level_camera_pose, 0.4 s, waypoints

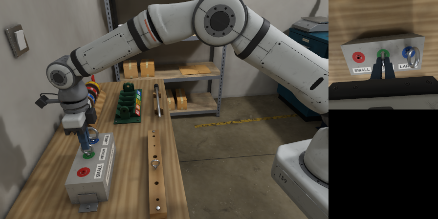R -247 412 519, 0 100 0, -6 0 100, 6. Base. Camera 535, -2 50 86, 100 4 0
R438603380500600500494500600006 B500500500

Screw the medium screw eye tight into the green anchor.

R438603380499600499522501598000
